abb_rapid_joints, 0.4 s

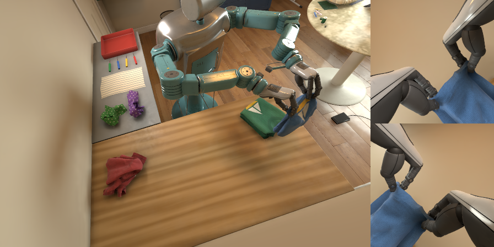R joints 122 27 -102 94 25 -52 87, 736 -51 231, 63 14 -76, 74 18 65, 0, tips 21 35 125, 22 52 126, 3 49 126. L joints 110 29 -85 94 23 -56 73, 737 62 233, 64 -13 -76, -74 17 -65, 2, tips 9 -34 124, 21 -48 125, 5 -54 128. Torso joints 150. Base. Camera 858 -570 818, -49 25 -83, 60 79 -12
T_ROB_R: MoveAbsJ [121.9,26.6,-102.3,93.6,24.9,-51.8,86.9], vmax, fine, tool0;
T_ROB_R: g_MoveTo 0.3;
T_ROB_R: Set_thumb [20.5,34.9,124.6];
T_ROB_R: Set_index [21.6,51.9,126.1];
T_ROB_R: Set_middle [2.9,48.5,126.0];
T_ROB_L: MoveAbsJ [109.5,28.9,-85.2,94.4,22.5,-56.2,73.1], vmax, fine, tool0;
T_ROB_L: g_MoveTo 1.7;
T_ROB_L: Set_thumb [9.2,-34.0,123.9];
T_ROB_L: Set_index [21.3,-47.6,124.8];
T_ROB_L: Set_middle [5.0,-53.8,128.3];
Set_torso [150.1];
Set_base [0.0,0.0,0.0];

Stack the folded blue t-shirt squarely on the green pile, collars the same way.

T_ROB_R: MoveAbsJ [113.7,29.6,-102.1,103.3,4.8,-59.7,95.9], vmax, fine, tool0;
T_ROB_R: g_MoveTo 0.0;
T_ROB_R: Set_thumb [20.4,75.3,103.1];
T_ROB_R: Set_index [17.4,21.8,109.8];
T_ROB_R: Set_middle [5.8,34.0,117.0];
T_ROB_L: MoveAbsJ [100.8,32.0,-85.8,104.1,3.1,-60.2,81.7], vmax, fine, tool0;
T_ROB_L: g_MoveTo 0.0;
T_ROB_L: Set_thumb [20.1,-75.0,103.3];
T_ROB_L: Set_index [17.4,-21.4,109.4];
T_ROB_L: Set_middle [6.0,-33.8,116.2];
